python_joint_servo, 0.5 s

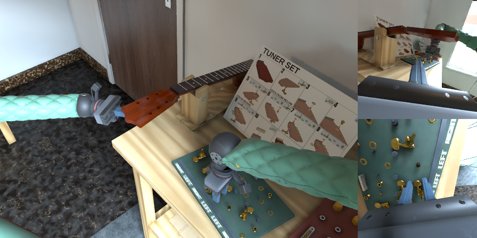R joints 119 42 -125 126 -80 66 -2, 608 -149 852, -1 0 -100, -97 23 1, 26. L joints 81 65 -99 105 18 52 -120, 729 231 914, 6 -98 17, -100 -6 0, 0. Torso joints 518. Base. Camera 73 -295 1719, 62 33 -71, 46 -89 -1
right.servo_j([2.086, 0.737, -2.189, 2.198, -1.399, 1.156, -0.028])
right.gripper.move(0.026)
left.servo_j([1.416, 1.141, -1.737, 1.828, 0.320, 0.912, -2.090])
left.gripper.move(0.000)
torso.move(0.518)
base.move(0.000, 0.000, 0.000)

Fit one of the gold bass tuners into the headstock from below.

right.servo_j([2.069, 0.734, -2.194, 2.196, -1.419, 1.146, -0.021])
